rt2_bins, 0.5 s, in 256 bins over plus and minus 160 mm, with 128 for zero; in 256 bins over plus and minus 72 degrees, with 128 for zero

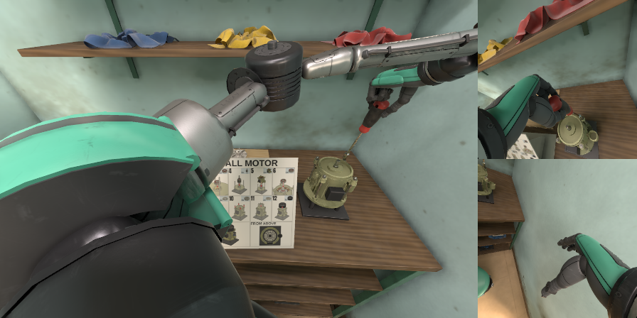R 259 -375 481, 0 0 -100, 99 14 0, 96, tips 15 -12 123, 21 106 124, 4 106 125, -13 107 122, -28 104 102. L 614 241 395, 22 13 -97, -18 -97 -17, 14, tips 14 -26 124, 15 -66 125, 7 -45 63, -10 -43 56, -22 -42 51. Base. Head 57 39. Camera 49 73 587, 42 65 -63, 84 -55 0

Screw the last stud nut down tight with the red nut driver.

0 128 128 128 128 128 128 0 128 128 128 128 128 128 128 128 128 128 128 128 128 128 128 128 128 119 130 131 100 255 128 128 128 128 128 128 128 128 128 128 128 128 128 128 128 128 128 128 128 128
